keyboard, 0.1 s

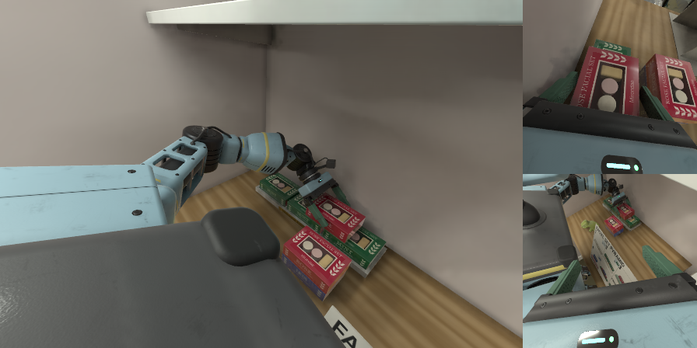R 256 69 -208, -21 58 79, 96 -1 26, 110. L 227 469 427, 53 57 -63, -76 -1 -64, 110. Base. Head 59 37. Camera 559, 0 60 80, 100 0 0

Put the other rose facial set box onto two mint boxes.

L> a6 r9 s10
